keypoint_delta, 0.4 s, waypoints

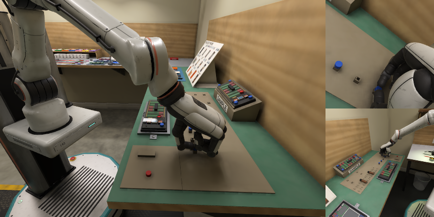R 101 310 327, 0 100 1, 100 0 -3, 0, tips 24 51 154, 26 79 155, 9 62 99, -14 57 89, -30 56 80. Base. Camera 1143, 0 46 89, 100 -1 0

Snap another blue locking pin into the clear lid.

R500499500t501511496i502489496m500500493r500501493l500501495 B500500500
